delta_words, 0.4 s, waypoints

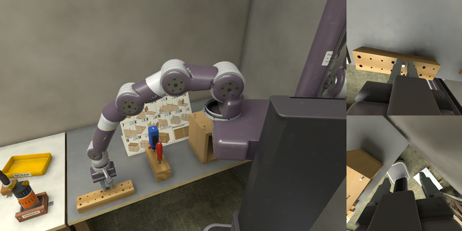R 651 536 896, 0 100 -1, 96 0 -29, 80. L -303 804 609, 0 100 0, 92 0 39, 20. Base. Camera 1659, -1 57 82, 100 2 0

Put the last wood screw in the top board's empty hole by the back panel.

R right 0 tipaway 0 L down 2 tipaway 0 close 20 B500500500
